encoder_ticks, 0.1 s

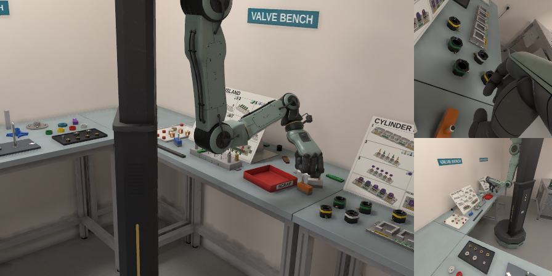R joints -31 1 105 -39 -110 90, 462 87 83, 0 -1 -100, 33 -95 0, 15, tips 23 33 129, 23 80 131, 8 52 89, -13 48 79. Torso joints 747. Base. Camera -63 -1244 666, 12 94 -31, 99 -12 3
1690,2054,3247,1604,794,3070,15,23,33,129,23,80,131,8,52,89,-13,48,79,747,0,0,2048

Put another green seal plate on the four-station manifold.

1644,2108,3185,1610,796,3089,15,23,32,129,23,80,131,8,52,89,-13,49,79,747,0,0,2048
